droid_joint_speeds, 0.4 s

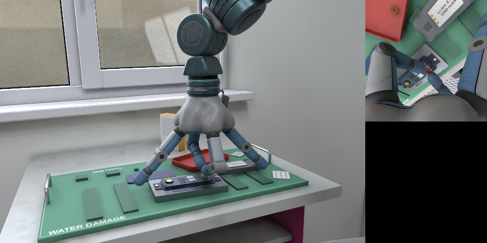R joints 34 -86 17 113 -1 50 -137, 411 189 26, 0 1 -100, -98 -18 0, 14, tips 0 -16 128, 123 0 139, 0 17 128, -123 0 140. Torso joints 404. Camera -116 274 246, 98 -9 -20, -10 -99 -3

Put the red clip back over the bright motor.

[0.00, 0.00, 0.01, 0.01, 0.00, -0.02, 0.00, 0.93, 0.000, 0.000, 0.000, 0.000, 0.000, 0.000, 0.000, 0.000, 0.000, 0.000, 0.000, 0.000, 0.000]
